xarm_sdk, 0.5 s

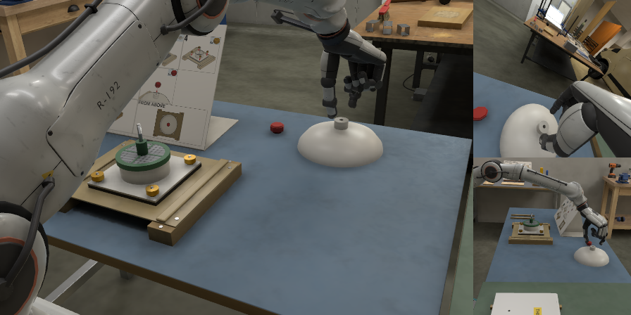R 915 -80 107, 0 1 -100, 94 -35 0, 33, tips 21 29 177, 23 106 178, 7 61 105, -14 58 94, -30 55 85. Base. Camera -95 -347 526, 78 42 -47, 46 -89 -4
arm.set_servo_cartesian([915.4, -80.0, 107.0, -179.8, -0.4, 69.5])
arm.set_gripper_position(206)
arm.move_thumb(21.3, 29.3, 176.8)
arm.move_index(22.6, 105.8, 178.4)
arm.move_middle(7.4, 61.4, 105.4)
arm.move_ring(-13.8, 57.6, 93.7)
arm.move_little(-29.9, 55.4, 84.7)
base.move(0.0, 0.0, 0.0)

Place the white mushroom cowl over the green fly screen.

arm.set_servo_cartesian([915.0, -78.3, 73.7, -180.0, -0.2, 69.5])
arm.set_gripper_position(176)
arm.move_thumb(21.4, 31.2, 176.7)
arm.move_index(21.5, 101.3, 178.2)
arm.move_middle(8.8, 62.0, 105.5)
arm.move_ring(-13.8, 56.6, 93.7)
arm.move_little(-30.4, 55.4, 84.8)
base.move(0.1, 0.1, 0.0)
